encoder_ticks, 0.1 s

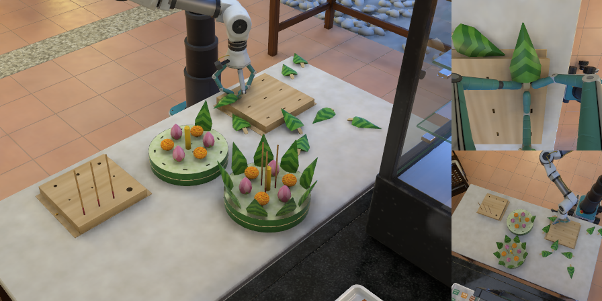R joints 67 54 -96 109 68 -72 -92, 506 -259 7, 0 1 -100, -88 48 1, 19, tips 0 -19 166, 16 9 167, -10 6 167. Torso joints 456. Base. Camera 1684 -1336 1056, -59 51 -62, 66 75 -1
2811,2663,957,3290,2824,1233,1005,19,0,-19,166,16,9,167,-10,6,167,456,0,0,2048

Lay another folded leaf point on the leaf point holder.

2821,2663,962,3305,2831,1218,1014,23,0,-21,167,16,9,167,-15,9,167,456,0,0,2048
